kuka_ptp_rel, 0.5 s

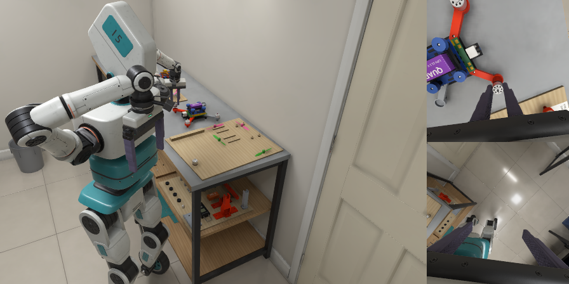R joints 155 42 -113 106 -39 102 -121, 318 -194 403, 0 0 -100, 0 -100 0, 128. L joints 60 143 -119 76 -56 48 -133, -187 732 68, -10 13 -99, -78 -63 0, 26. Torso joints 396. Base. Camera 881 -875 1020, -37 75 -54, 89 46 3

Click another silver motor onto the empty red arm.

L: PTP_REL {A1 0.83, A2 -0.81, A3 -1.93, A4 1.31, A5 -0.95, A6 -2.48, A7 1.60}
L: GRIP(0.7)
